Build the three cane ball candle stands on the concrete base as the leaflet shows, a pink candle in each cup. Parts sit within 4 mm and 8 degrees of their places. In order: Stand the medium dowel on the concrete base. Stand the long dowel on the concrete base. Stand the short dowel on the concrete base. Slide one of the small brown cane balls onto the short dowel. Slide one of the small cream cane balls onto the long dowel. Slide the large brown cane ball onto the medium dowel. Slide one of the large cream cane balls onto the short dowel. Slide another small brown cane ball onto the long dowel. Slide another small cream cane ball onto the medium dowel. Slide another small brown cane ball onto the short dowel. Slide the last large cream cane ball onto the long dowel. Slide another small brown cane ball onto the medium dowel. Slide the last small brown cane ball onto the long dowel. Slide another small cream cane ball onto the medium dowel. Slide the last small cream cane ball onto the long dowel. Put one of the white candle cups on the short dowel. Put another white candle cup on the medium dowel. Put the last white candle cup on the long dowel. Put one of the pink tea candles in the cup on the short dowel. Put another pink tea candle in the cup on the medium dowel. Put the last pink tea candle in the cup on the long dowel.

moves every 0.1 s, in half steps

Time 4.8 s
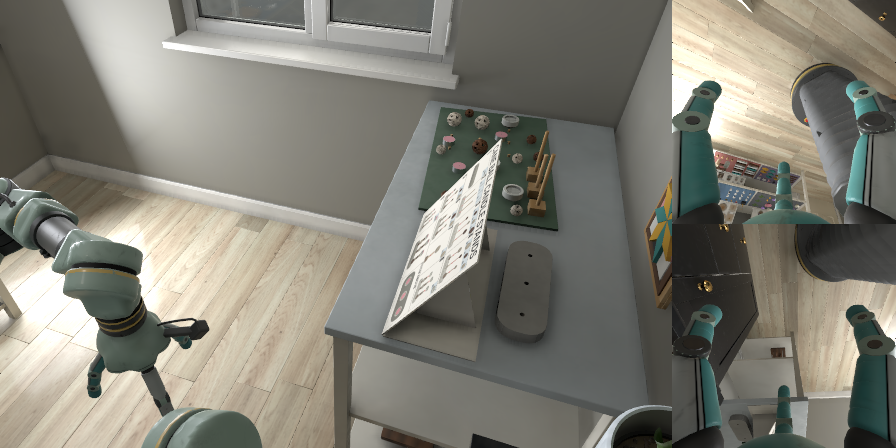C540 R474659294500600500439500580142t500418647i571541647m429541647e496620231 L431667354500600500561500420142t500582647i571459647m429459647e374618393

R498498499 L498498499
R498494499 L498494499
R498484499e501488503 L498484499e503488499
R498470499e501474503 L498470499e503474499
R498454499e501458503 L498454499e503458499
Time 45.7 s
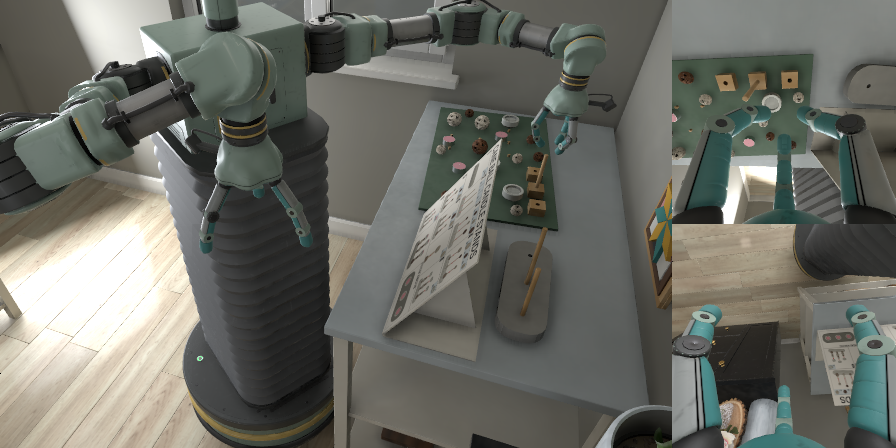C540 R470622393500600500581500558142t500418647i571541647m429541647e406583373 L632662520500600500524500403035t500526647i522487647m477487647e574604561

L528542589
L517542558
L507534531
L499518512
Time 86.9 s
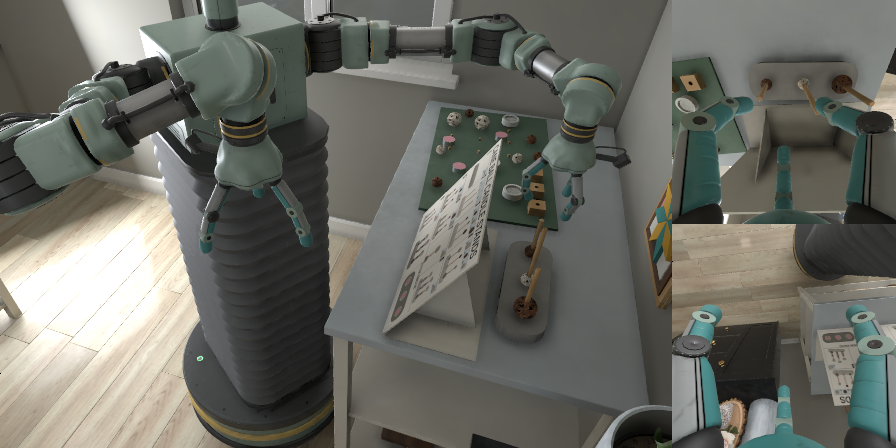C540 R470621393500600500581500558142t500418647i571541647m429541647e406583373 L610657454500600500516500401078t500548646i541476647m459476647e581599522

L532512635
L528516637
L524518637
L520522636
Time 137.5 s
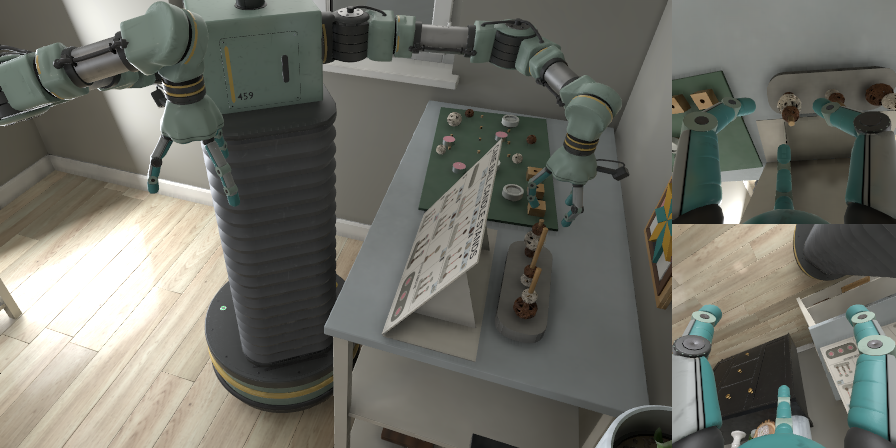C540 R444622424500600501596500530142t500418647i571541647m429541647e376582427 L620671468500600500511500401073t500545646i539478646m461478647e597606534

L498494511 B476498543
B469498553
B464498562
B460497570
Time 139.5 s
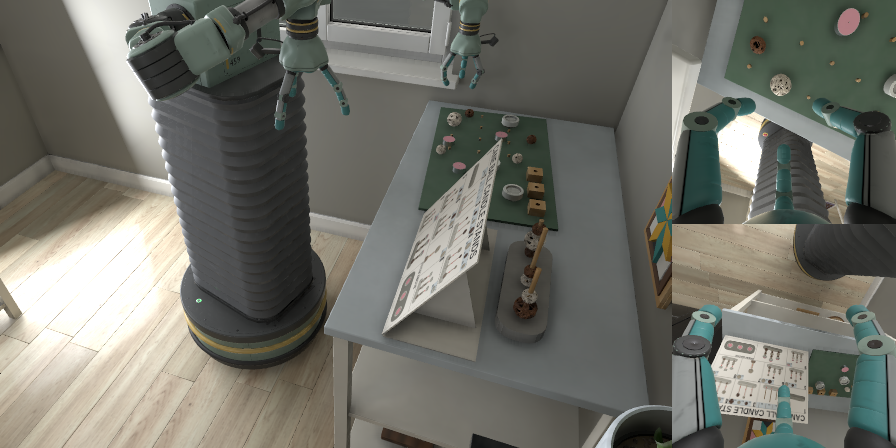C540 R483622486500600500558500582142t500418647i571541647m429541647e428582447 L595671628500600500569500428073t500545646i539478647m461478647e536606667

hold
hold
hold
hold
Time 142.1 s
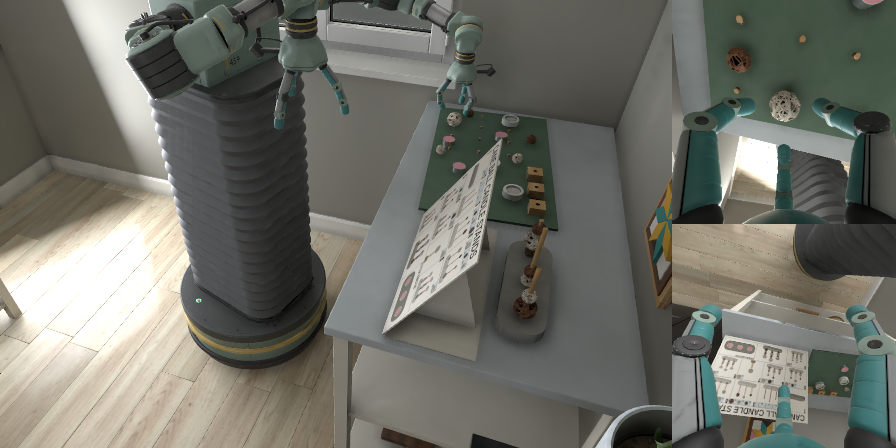C540 R483622486500600500558500581142t500418647i571541647m429541647e428582447 L596695630499600500550500413073t500545646i539478647m461478647e537615663

L496508501
L496498501500500498500
hold
hold
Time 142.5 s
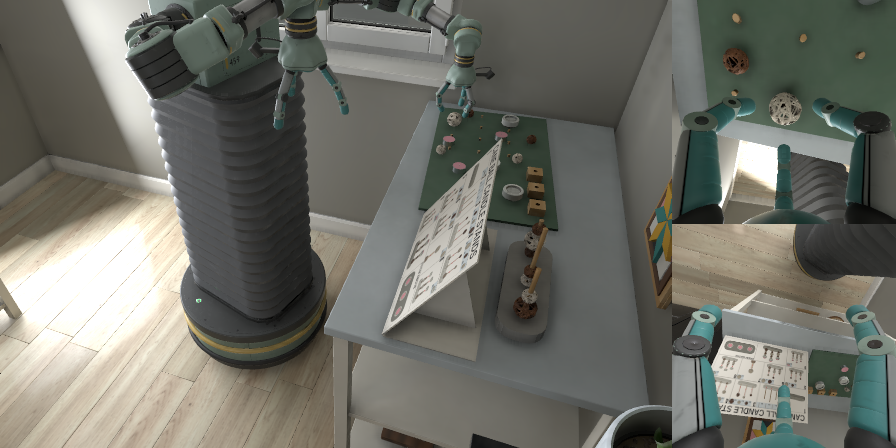C540 R483622486500600500558500581142t500418647i571541647m429541647e428582447 L596696630500600500549500413073t500545646i539478647m461478647e537616664

L498520498t500496500i496502500m504502500
L499542496t500495500
L499550496t500495500i496502500m504503500
L497540496t500495500i496502500m504503500
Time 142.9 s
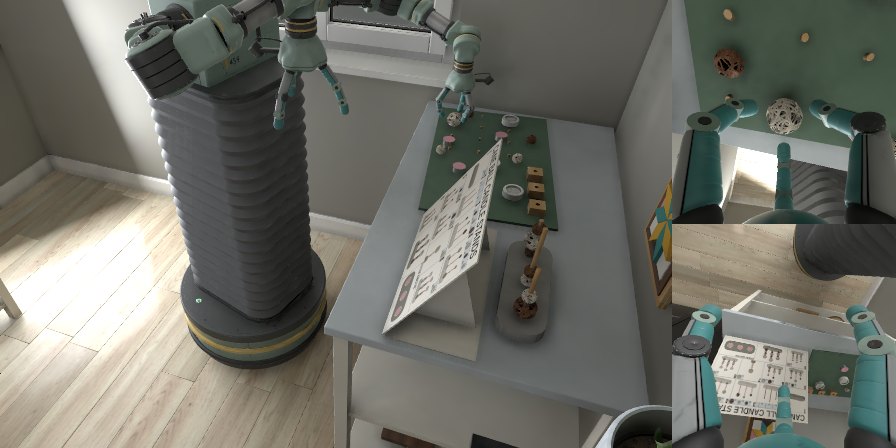C540 R483622486500600500558500581142t500418647i571541647m429541647e428582447 L597702630500600500549500413065t500541647i536480647m465479647e538618662

L498522498t500495500i496502500m504503500
L496508499t500495500i496502500m505502500
Lt500495500i496503500m505502500
Lt500495500i496503500m505502500
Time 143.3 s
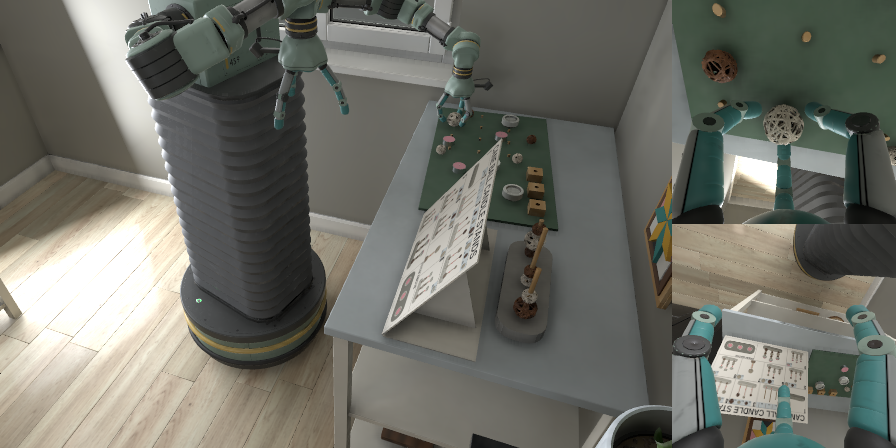C540 R483622486500600500558500582142t500418647i571541647m429541647e428582447 L597705629500600500549500413054t500535647i531482647m470482647e538620661

Lt500495500i496502500m504503500
Lt500495500i496502500m504503500
Lt500495500i496502500m504503500
Lt500495500i496502500m505503500
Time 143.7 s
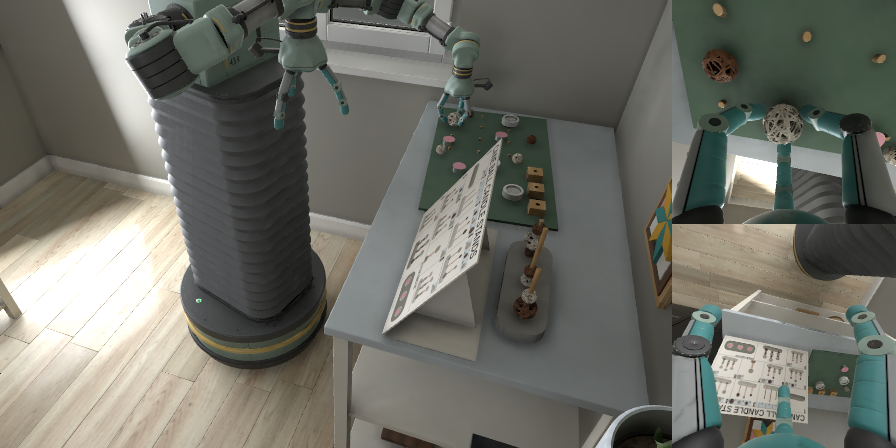C540 R483622486500600500558500581142t500418647i571541647m429541647e428582447 L597705629500600500549500413044t500529647i527484647m474485647e538620661

L498492500t500498499i497502499m504502499
L498486500t500494497i491505496m509505496
L498476500t500490496i486508494m514508494
L496460499t500489496m514508494
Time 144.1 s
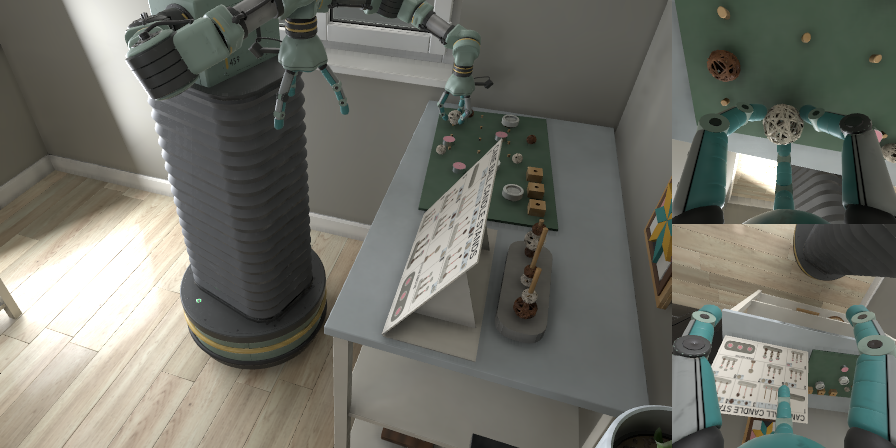C540 R483622486500600500558500581142t500418647i571541647m429541647e428582447 L597704630500600500549500413042t500529646i526485646m475486646e538619661

L497430496500496500500
L497402494500490500500
L501380490500478500500
L499372482500468500500i487508495
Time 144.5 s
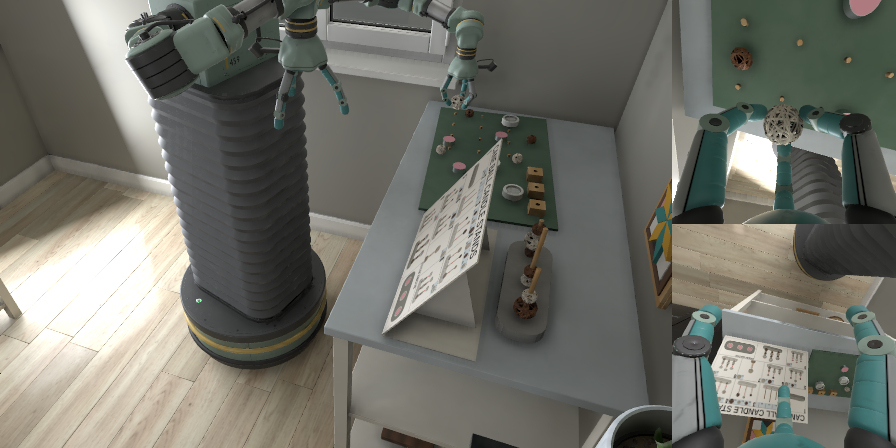C540 R483622486500600500558500582142t500418647i571541647m429541647e428582447 L597690629500600500554499416042t500528646i526485646m475486646e537613664

L499372480500460500500
L499374478500456500500
L501376478500454502500
L501378476500456502500
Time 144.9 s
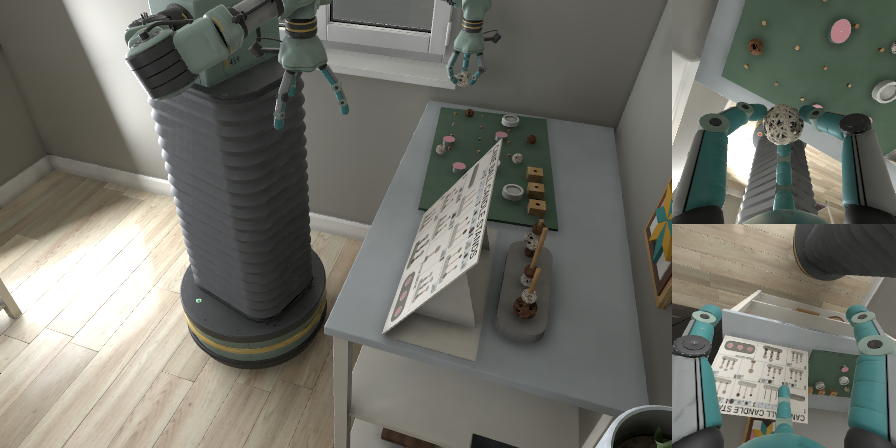C540 R483622486500600500558500581142t500418647i571541647m429541647e428582447 L598665625500600499575499434042t500528646i526485646m475486646e538606664

L501386478502462500500
L499398482502472500500
L498422486502484500500
L497446490
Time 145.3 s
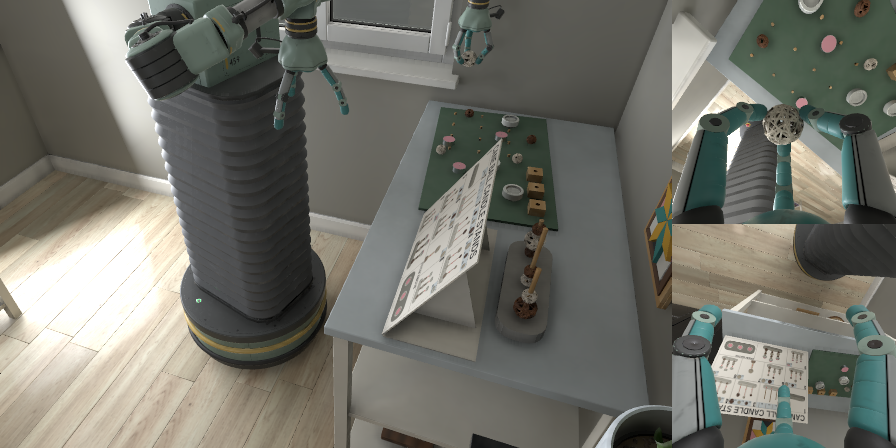C540 R483622486500600500558500581142t500418647i571541647m429541647e428582447 L598649622501600500585500447042t500528646i526485646m475486646e539599661

L497472496
L498486498
hold
hold
hold
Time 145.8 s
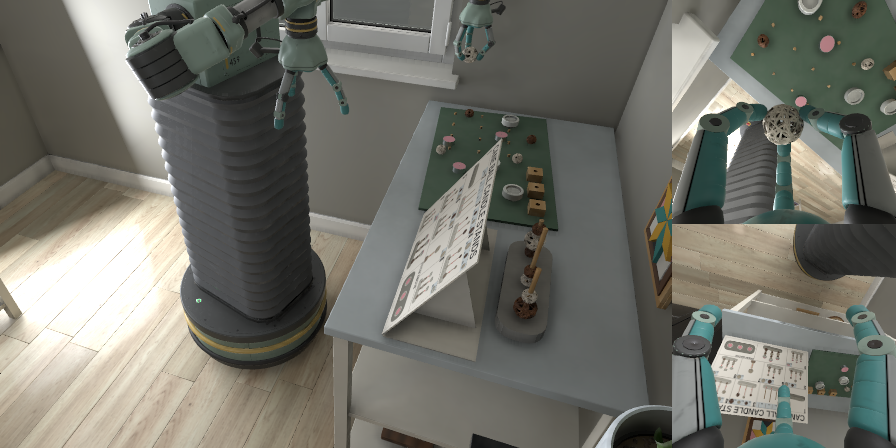C540 R483622486500600500558500582142t500418647i571541647m429541647e428582447 L598647621500600500585500447042t500528646i526485646m475486646e539597660

hold
hold
L494496501
hold
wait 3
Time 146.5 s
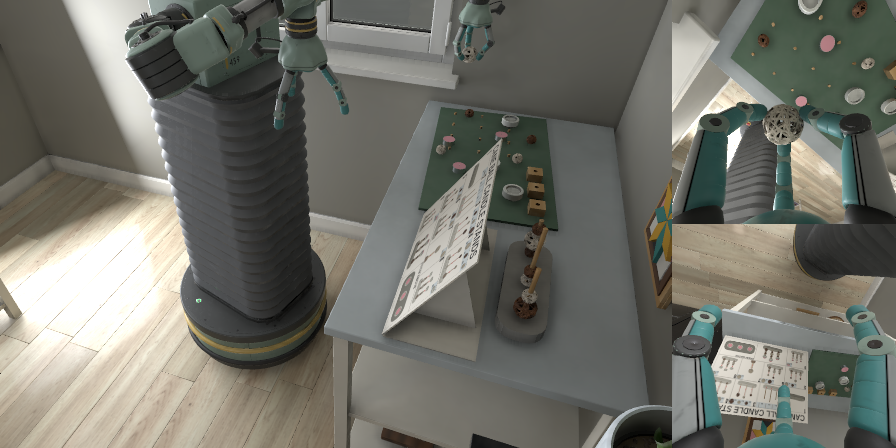C540 R483622486500600500558500581142t500418647i571541647m429541647e428582447 L598647621500600500585500447042t500528646i526485646m475486646e539597661

B502501495
B506502485
B510503473
B514505463
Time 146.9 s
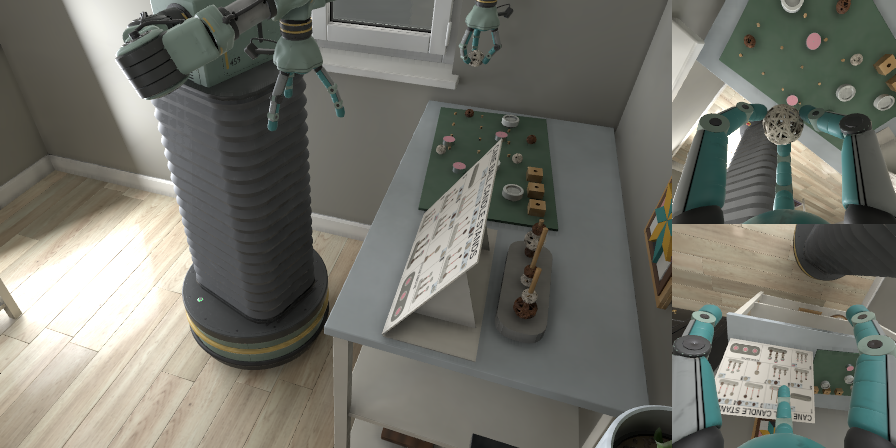C540 R480621483500600500562500578142t500418647i571541647m429541647e425582446 L602647611500600500582500443042t500528646i526485646m475486646e545597655

R499500496 B518506453
B521507444
B524507436
B526508429
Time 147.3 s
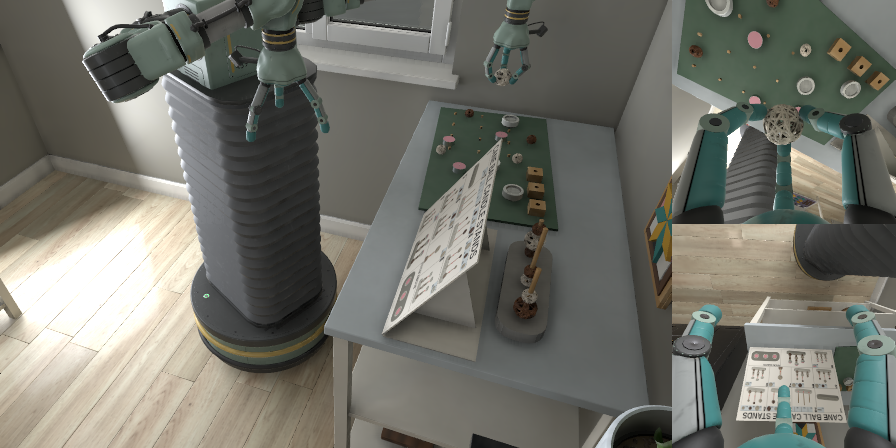C540 R472622470500600500575500567142t500418647i571541647m429541647e412582444 L614647576500600500571500430042t500528646i526485646m475486646e563597631

B529508424
L496496500 B530509420
B531509418
B531509417
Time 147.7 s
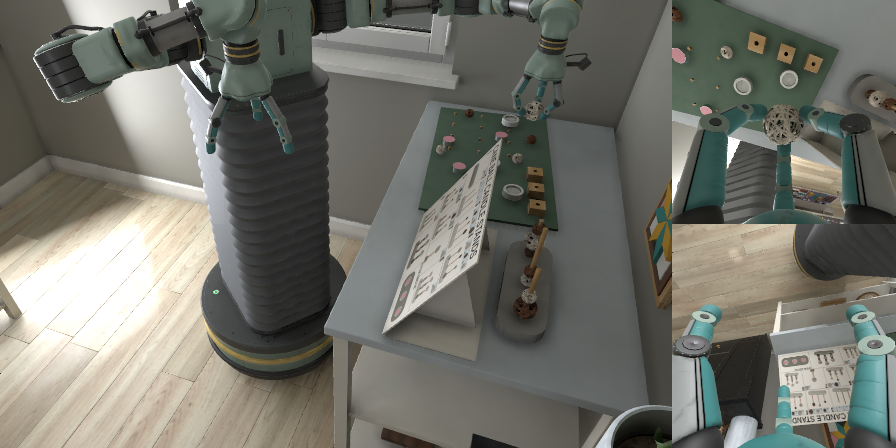C540 R457622456500600500588500547142t500418647i571541647m429541647e393582444 L621647526500600500553500415042t500528646i526485646m475486646e583597593

B531509419
B529509422
B528508426
B526508431
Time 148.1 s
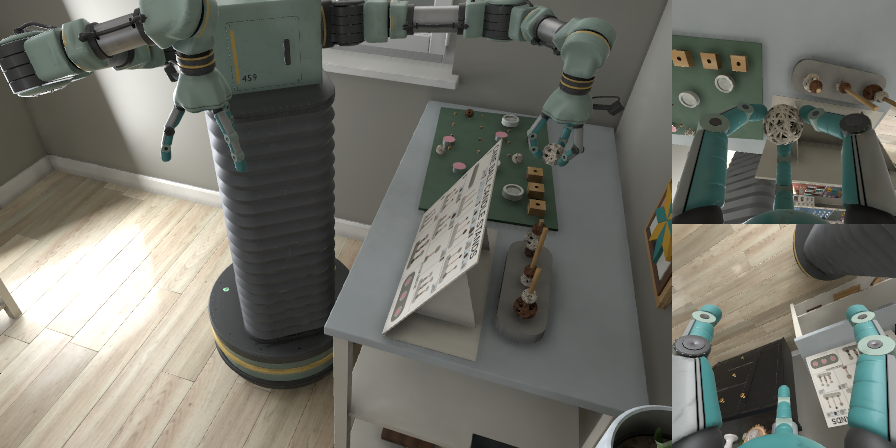C540 R441622446500600500596500527142t500418647i571541647m429541647e375582449 L615647478500600500533500405042t500528646i526485646m475486646e594597550

B523507438
B519506447
B516505457
B512504467
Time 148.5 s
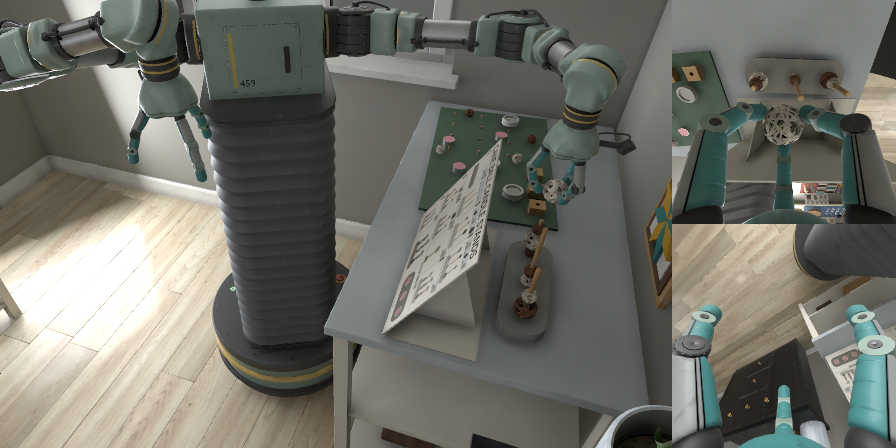C540 R429622442500600500599500513142t500418647i571541647m429541647e363582455 L607647450501600500519500402042t500528646i526485646m475486646e595597520

B508503477
B504502489
hold
hold
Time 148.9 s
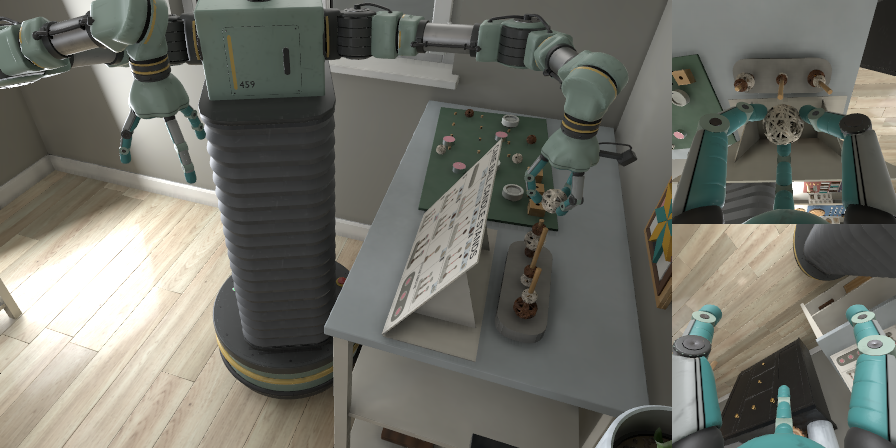C540 R426622441500600500600500509142t500418647i571541647m429541647e360582457 L603647442501600500515500401042t500528646i526485646m475486646e595597512

hold
hold
hold
Lm512508494 E505501
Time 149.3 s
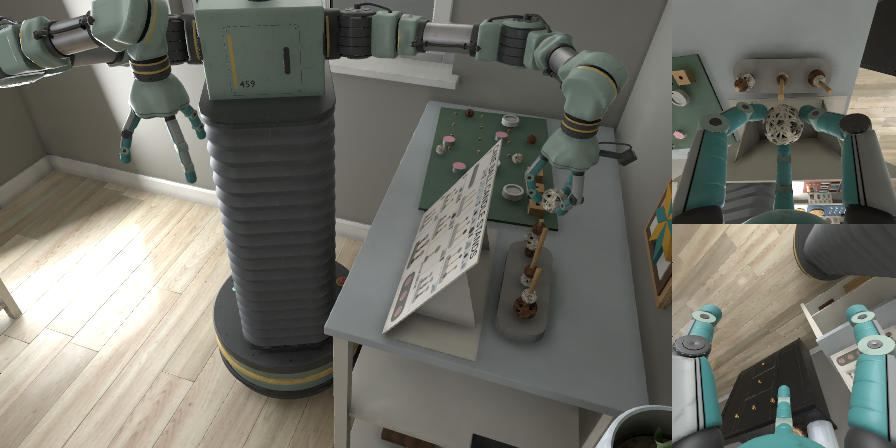C540 R426622441500600500600500509142t500418647i571541647m429541647e360582457 L604647442501600500515500401042t500528646i526485646m475486646e595597512

E524506
E556513
E587521
E605526
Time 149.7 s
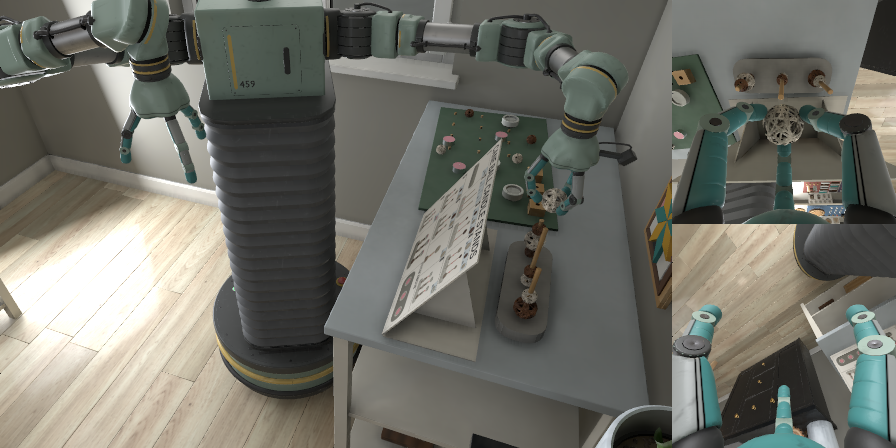C540 R426622441500600500600500509142t500418647i571541647m429541647e360582457 L604647442501600500515500401042t500528646i526485646m475486646e595597512

E601525
E576519
hold
hold
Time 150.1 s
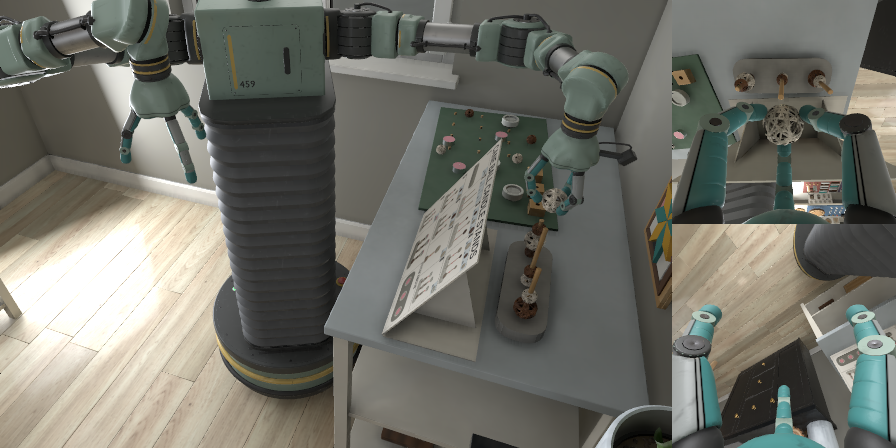C540 R426622441500600500600500509142t500418647i571541647m429541647e360582457 L604647442501600500516500401042t500528646i526485646m475486646e595597512

hold
hold
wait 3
L503510507
L507526510
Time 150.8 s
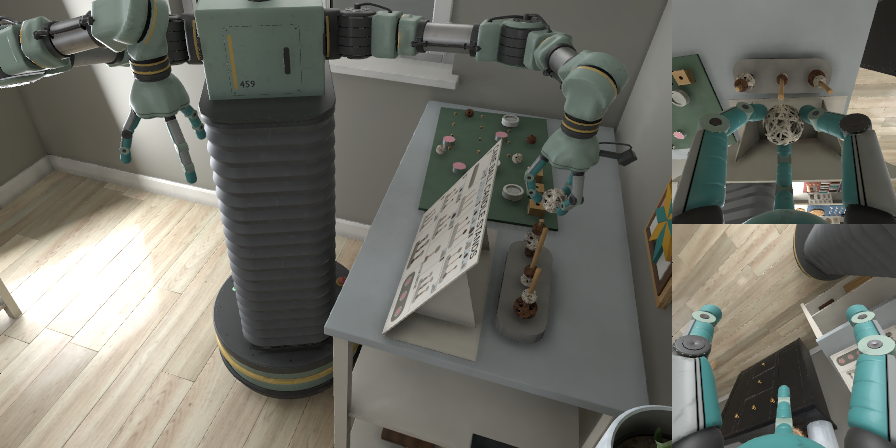C540 R426622441500600500600500509142t500418647i571541647m429541647e360582457 L604648442501600500515500401042t500528646i526485646m475486646e595597512

L507544510
L503554507
L500550504
L499544503
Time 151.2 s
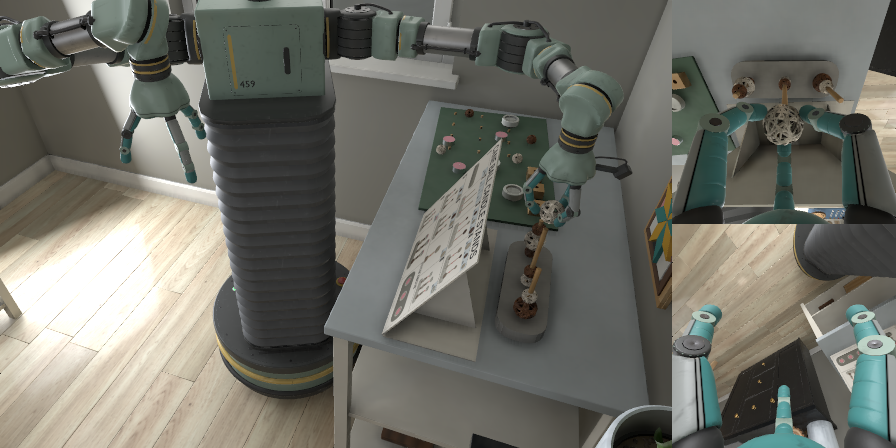C540 R426622441500600500600500509142t500418647i571541647m429541647e360582457 L605656443501600500516500401042t500528646i526485646m475486646e596601513

L496538502
L496542502
L496558502
L499574503t500489496i488509495m512507496
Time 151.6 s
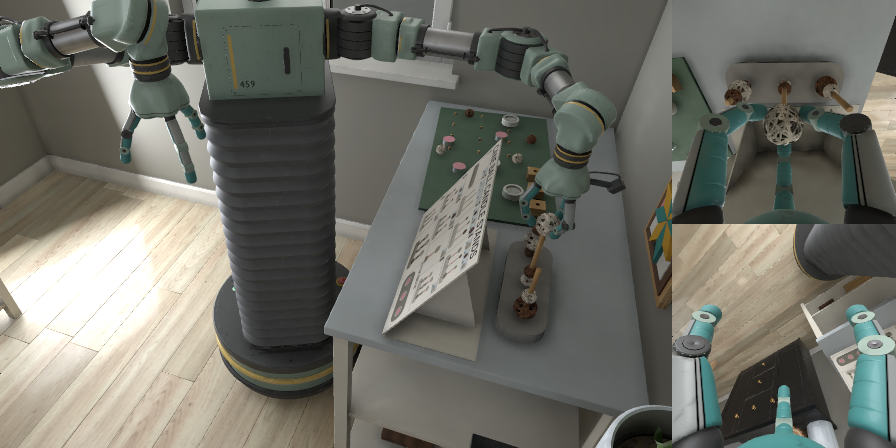C540 R426622441500600500600500509142t500418647i571541647m429541647e360582457 L605665443501600500515500401042t500528646i526485646m475486646e596605513

L498586501
L498586501498500501500
L496578502
L497564504
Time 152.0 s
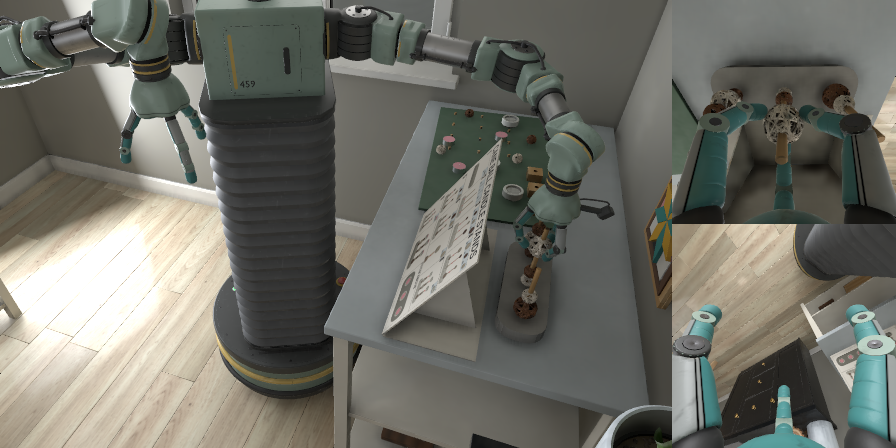C540 R426622441500600500600500509142t500418647i571541647m429541647e360582457 L605680443500600500515500401042t500528646i527486646m475486646e595611513

L497544504
L497528504
hold
hold
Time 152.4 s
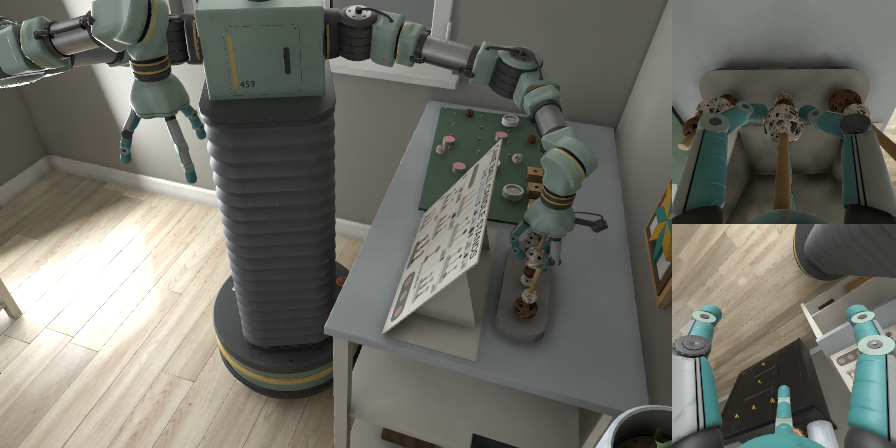C540 R426622441500600500600500509142t500418647i571541647m429541647e360582457 L605687443500600500515500401042t500528646i527486646m475486646e595614512

L498498501
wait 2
Lt500492497i490506497m509506497
L497494504t500497499i497502499m503502499
L497492504t500501500i501500500m499500500
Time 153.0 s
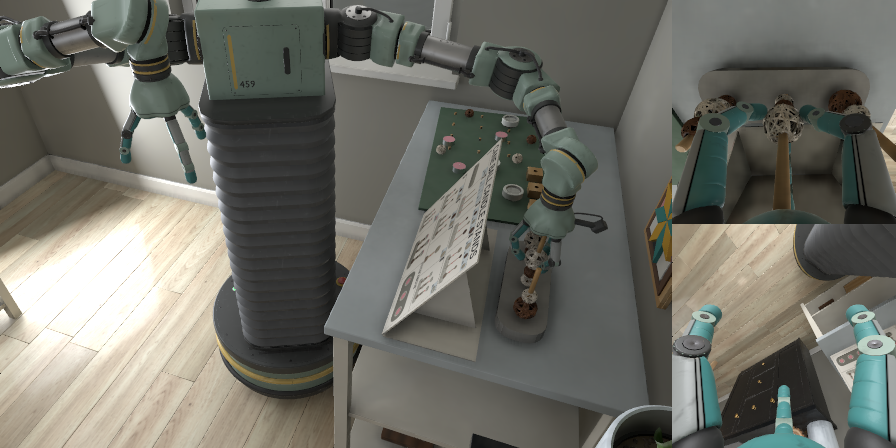C540 R426622441500600500600500509142t500418647i571541647m429541647e360582457 L605687443500600500515500401042t500529646i527485646m475486646e595614512

Lt500502500i502499500m498499500
L498492501t500503500i503499500m497498500
L498490501t500504500i503498500m497498500
L498478501t500505500i504497500m495497500
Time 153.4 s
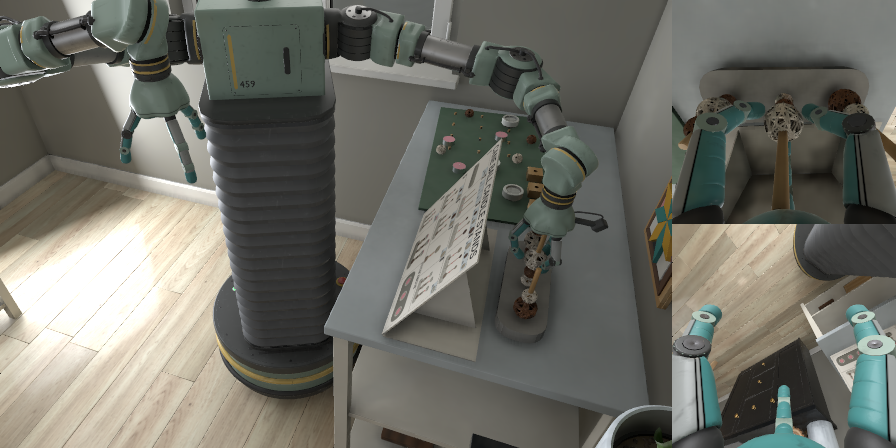C540 R426622441500600500600500509142t500418647i571541647m429541647e360582457 L605686443500600500515500401049t500532646i530484646m472484646e595614512

L496462502t500504500i502498500
L497430504t500503500
L497402504
L500384504
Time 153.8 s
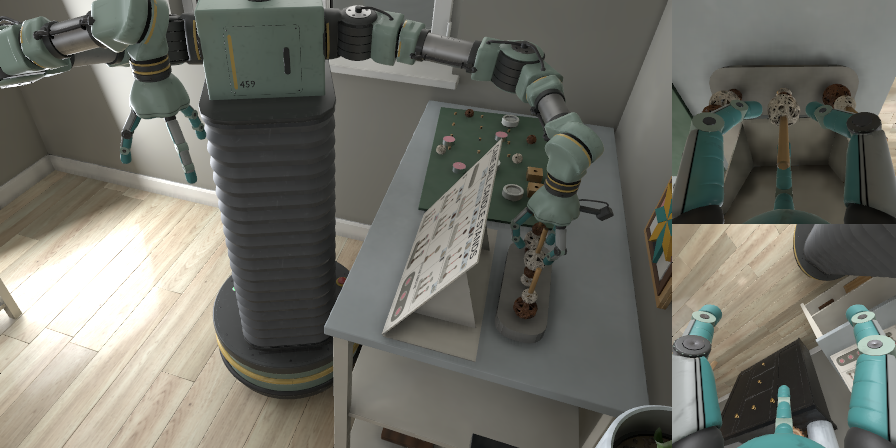C540 R426622441500600500600500509142t500418647i571541647m429541647e360582457 L605677443500600499516499401057t500537646i532482646m468482646e596610513

L501384511
L510402535
L519422564502502499500
L532450596503504501500
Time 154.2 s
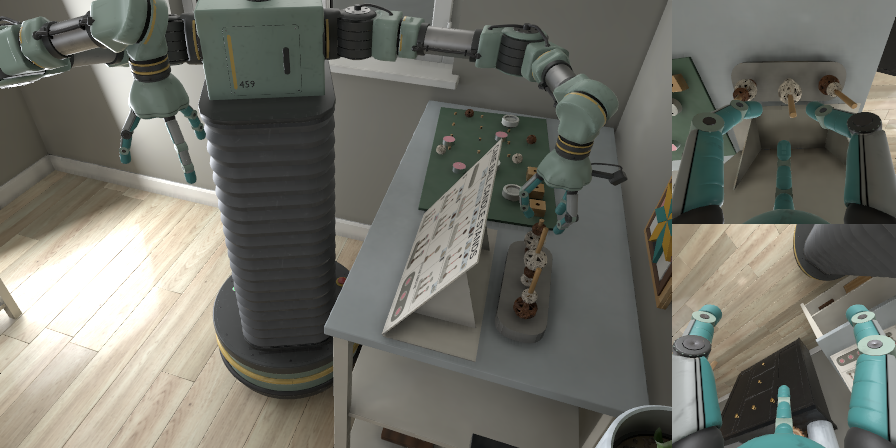C540 R426622441500600500600500509142t500418647i571541647m429541647e360582457 L607659448500600499515499401057t500537646i532482646m468482646e598603519

L539470614501506502500
L543488628500506500500
L542498631500508500500
L540504632500508500500
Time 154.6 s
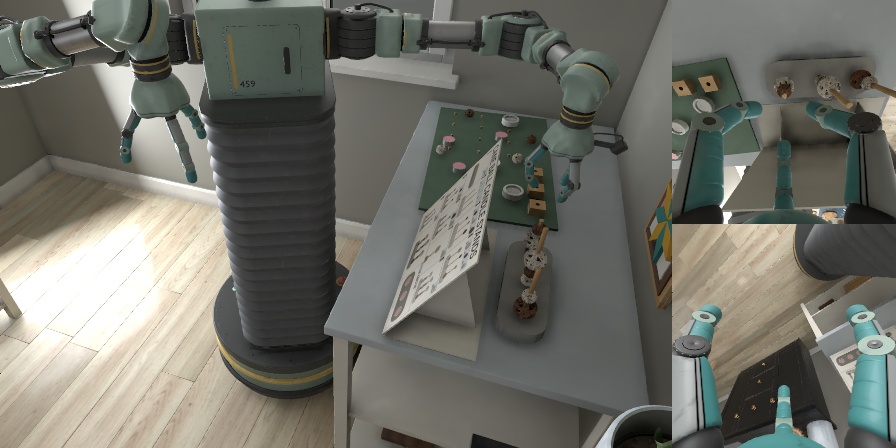C540 R426622441500600500600500509142t500418647i571541647m429541647e360582457 L614656468500600499512499401057t500537646i532482646m468482646e601603538

L537510631
L537514631500506500500
L539518630502506499500
Re505500497 L539520630502506499500e484514603
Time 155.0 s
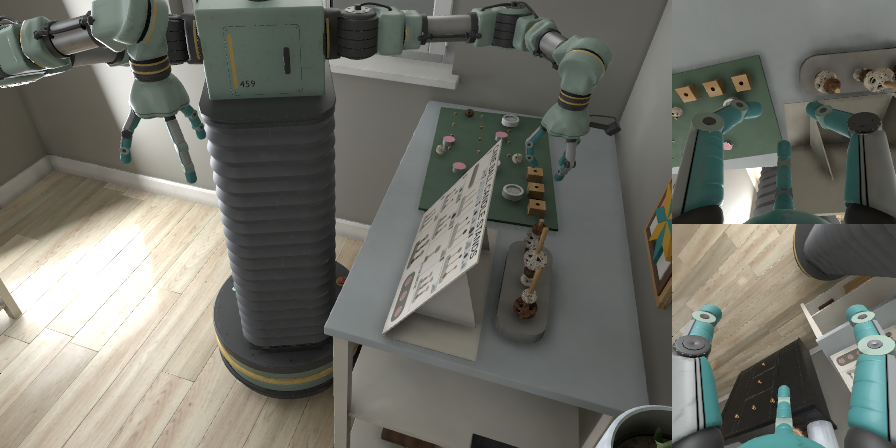C540 R426622441500600500600500509142t500418647i571541647m429541647e360582457 L621659491500600499507499400057t500537646i532482646m468482646e601604559

L539522630500506500500
L537526631500506500500
L537526631500506500500
L536528631500506500500e469510583
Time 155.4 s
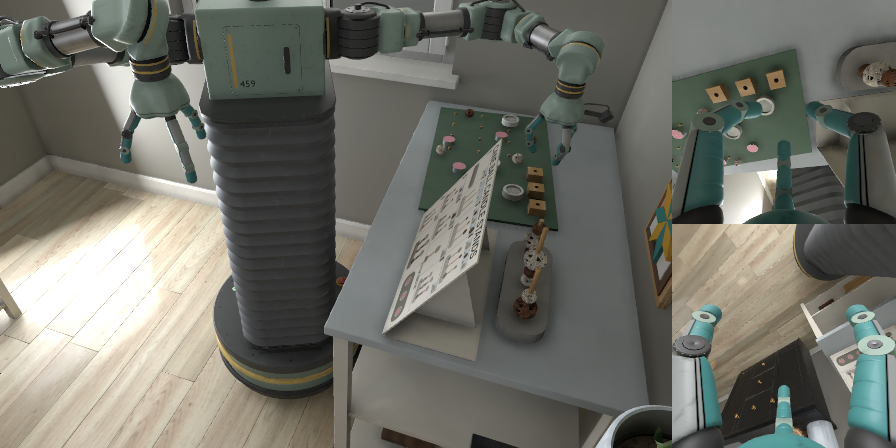C540 R426622441500600500600500509142t500418647i571541647m429541647e360583457 L627663510500600499504499400057t500537646i532482646m468482646e596606577

L536528629500506500500e468508577
L536530629500506500500e468510568
L536530629502506499500e466504565
L535530630500506500500e465506561
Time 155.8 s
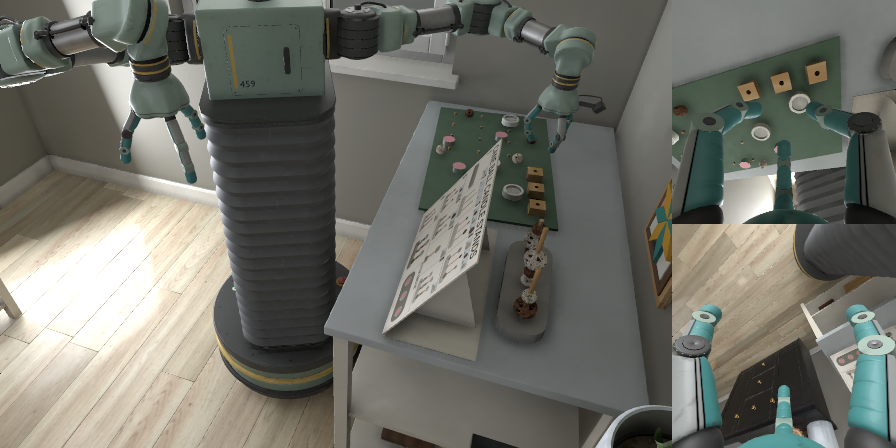C540 R426622441500600500600500509142t500418647i571541647m429541647e360583457 L635669535500600500500500400057t500537646i532482646m468482646e590608590

L534532628500506500500e470508549
L534534628500506500500e470510545
L536536627502506499500e473508537
L534538628502506499500e475512532
